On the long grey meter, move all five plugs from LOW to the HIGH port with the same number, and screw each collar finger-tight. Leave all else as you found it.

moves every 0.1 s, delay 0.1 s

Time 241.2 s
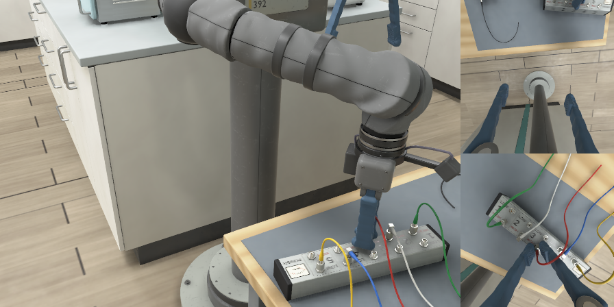C532 R552628388500600500460500408010e485549437 L563575468500600500402500480124e633512515

R500500500500503500500
R500500500500519500500
R500500500500539500500
R500500500500557500500
R500500500500567500500e500509500
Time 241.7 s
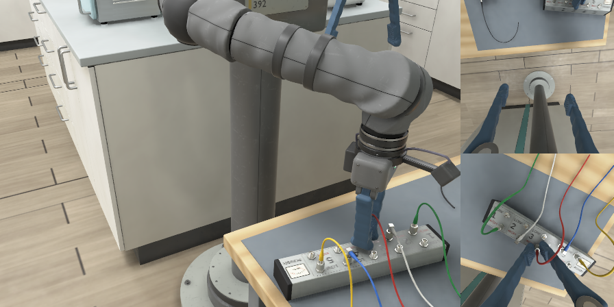C532 R552628388500600500441500420010e485550437 L563575468500600500402500480124e633512515

R500500500500572500500
R500500500500574500500
R500500500500575500500
R500500500500573500500
R500500500500562500500
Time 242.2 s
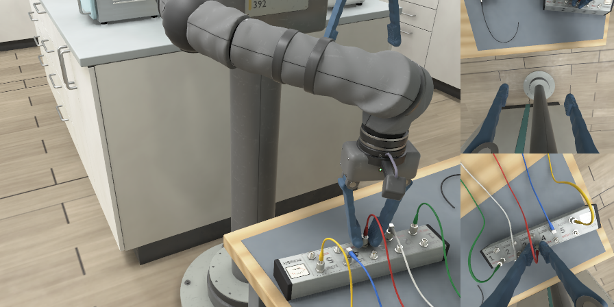C532 R552628388500600500401500514010e485553437 L563575468500600500402500480124e633512515

R500500500500548500510
R500500500500529500500
hold
hold
R500501500500498500500
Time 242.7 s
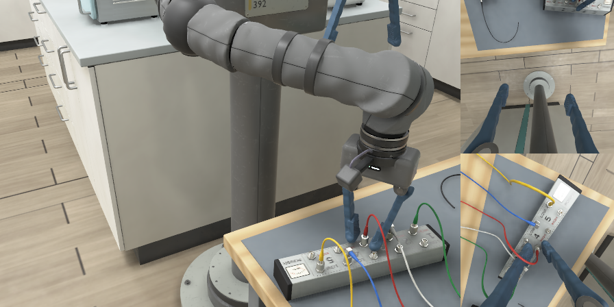C532 R552628388500600500415500553020e485554437 L563575468500600500402500480124e633512515

R500501500500481500500
R500500500500462500500
R500500500500444500500
R500499500500433500500
R500500499500428500500
